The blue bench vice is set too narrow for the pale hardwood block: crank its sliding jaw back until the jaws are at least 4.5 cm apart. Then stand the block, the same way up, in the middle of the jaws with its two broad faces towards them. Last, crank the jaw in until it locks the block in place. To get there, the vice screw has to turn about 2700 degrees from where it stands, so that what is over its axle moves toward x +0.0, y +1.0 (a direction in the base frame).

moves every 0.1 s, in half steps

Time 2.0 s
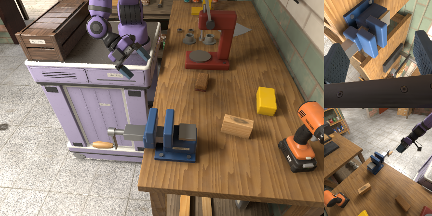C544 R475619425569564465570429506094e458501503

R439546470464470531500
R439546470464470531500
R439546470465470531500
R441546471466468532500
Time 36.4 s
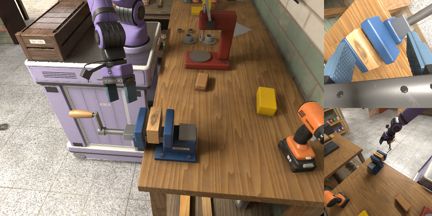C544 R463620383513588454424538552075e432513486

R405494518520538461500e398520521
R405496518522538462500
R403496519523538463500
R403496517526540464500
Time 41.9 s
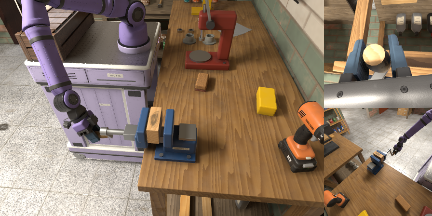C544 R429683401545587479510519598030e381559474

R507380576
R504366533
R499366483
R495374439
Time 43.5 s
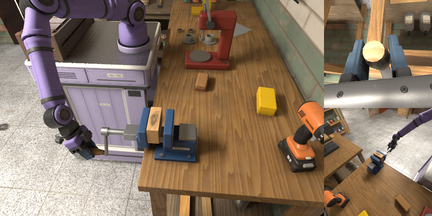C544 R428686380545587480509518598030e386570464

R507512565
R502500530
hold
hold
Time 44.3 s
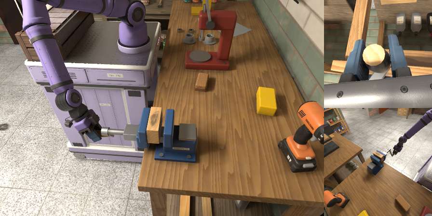C544 R431682401545587479510519598030e381558475

R506380572
R503366531
R497368479
R493376435
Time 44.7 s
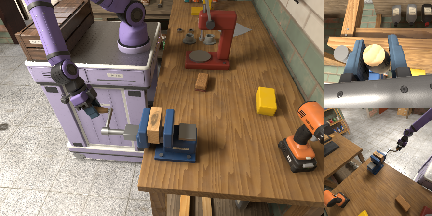C544 R432656408545587480509518598030e385538488

R488400389
R486440355
R485496343
R487536353
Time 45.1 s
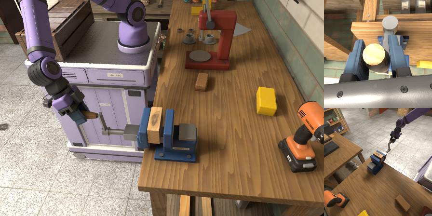C544 R429643381545587481509517598030e391542478

R489578382
R492606418
R496624462
R500624500
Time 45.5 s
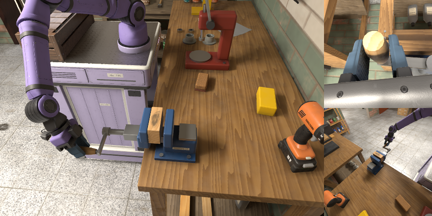C544 R428666366545587482509515598031e392564461

R504618540491500500506
R508610582
R511574622497500499506
R515526647
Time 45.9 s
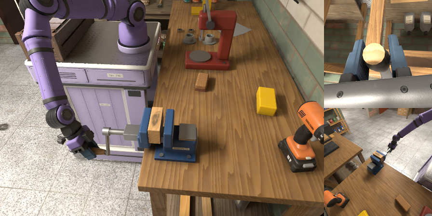C544 R430687381546587480509518598030e385570464

R514472649
R513430637
R509396599
R505372561
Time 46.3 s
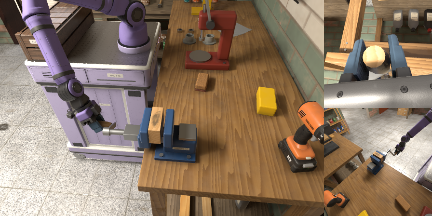C544 R433674407546586479510519598030e381551480

R500362511
R496364467
R491382416498500501500
R488416374
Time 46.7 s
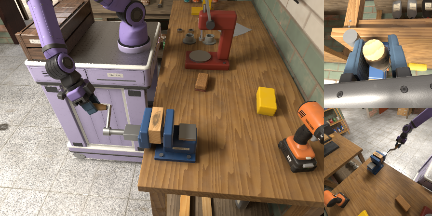C544 R432647402546587481509517598030e387536488

R486462346
R487510344
R488556365
R491592390
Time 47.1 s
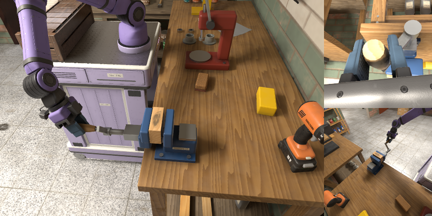C544 R430648371546587481509517598030e392551470

R493616435
R498624475
R501622517
R506620552
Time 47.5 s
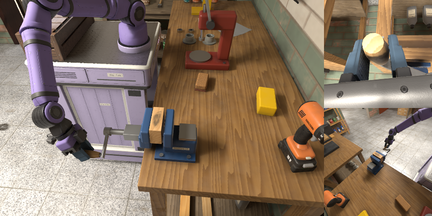C544 R430673368546587482509515598030e391568460

R509598599
R512560630
R514506649
R514456649
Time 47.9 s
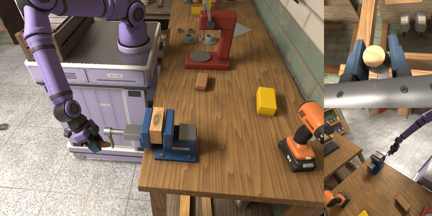C544 R432687392545587479509518598030e383566468

R511414622
R508386588
R503368540
R499362498
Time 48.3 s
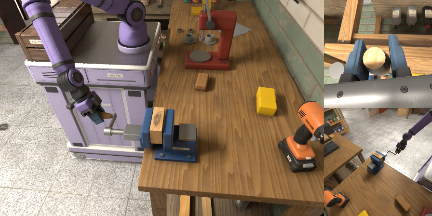C544 R434665409545587480509518598030e383544485

R494374448
R491392406
R488430385
R490470395
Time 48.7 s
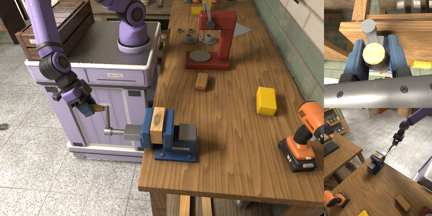C544 R433643393545587481509517598030e389537485

R494490437
R498498477
hold
R499498498
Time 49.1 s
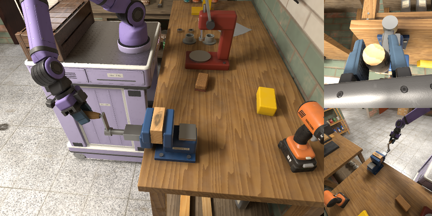C544 R432643385545587480509518598030e390540480

R499500494
R495504465
R494514433
R492538412
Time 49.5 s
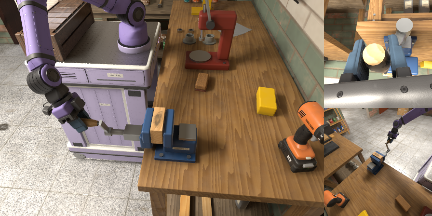C544 R431645375545587481509517598030e391545475

R492560407
R493584429
R494596452
R497602484
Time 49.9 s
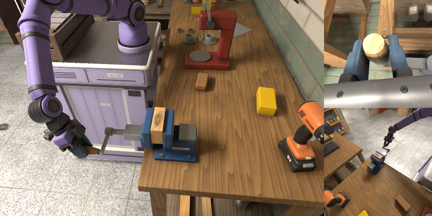C544 R431666365546587482509516598031e393563462

R500602509
R503600536
R505596566
R508570593
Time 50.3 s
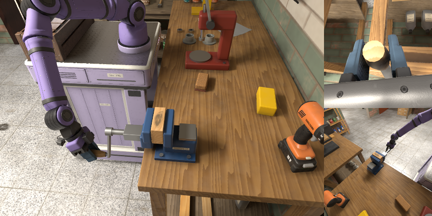C544 R432684376545587480509518598030e388571461

R510540607
R511510603
R508488586
R506478567
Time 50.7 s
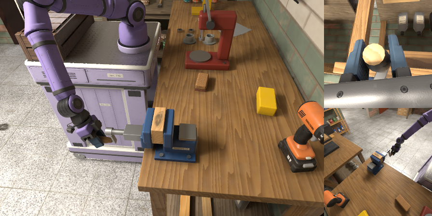C544 R434686395545587479509518598030e383565468

R504476553
R502478539
R501482532
R501486526
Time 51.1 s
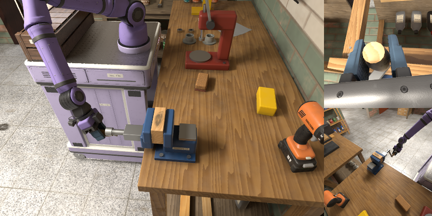C544 R434683399545587479509519598029e382560472

hold
hold
hold
hold
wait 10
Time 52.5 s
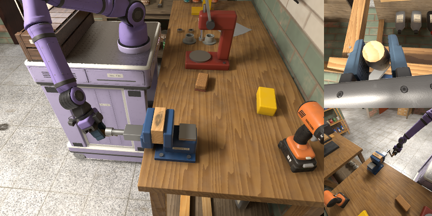C544 R434683399545587479509519598030e382560473

hold
hold
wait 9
R501492522500500500536
hold
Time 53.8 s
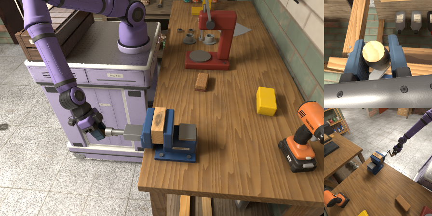C544 R435683400545587479509519598038e382560473

hold
R497494508
R498496505500500500506
R492486508
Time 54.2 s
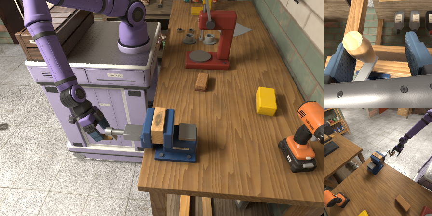C544 R435682402545587479509519598073e382559474

R485472511500500500521
R472448517
R461424520
R453410523
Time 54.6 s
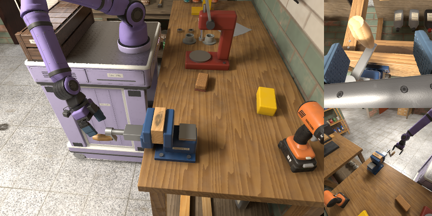C544 R429672404545587479509519598094e379551482

R451406524
R459422520502500499500
R472444515
R486470508
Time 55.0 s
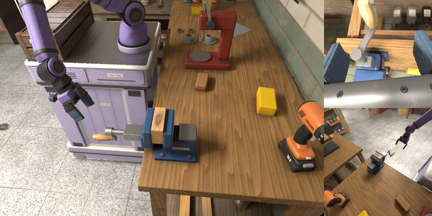C544 R420655408545587479509519598094e378541494

hold
R499498503
hold
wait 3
R502498504
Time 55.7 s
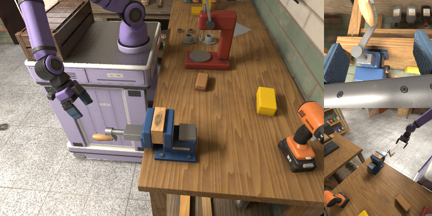C544 R420654409545587479509518598094e378541495

hold
R501498502
hold
hold
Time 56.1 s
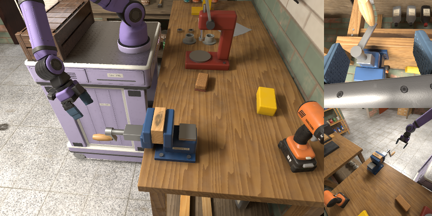C544 R420654409545587479509518598094e378540495

hold
hold
hold
hold
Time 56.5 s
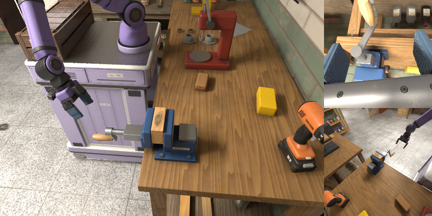C544 R420654409545587479509518598094e378540495

done
